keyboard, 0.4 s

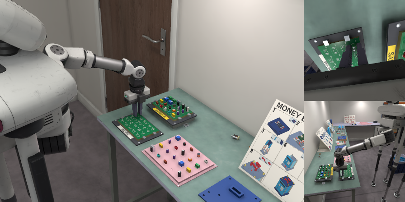R -59 921 1374, 0 100 0, 82 0 57, 14. Base. Camera 953, 0 53 85, 100 -1 0

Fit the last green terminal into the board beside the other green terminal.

> r5 z10
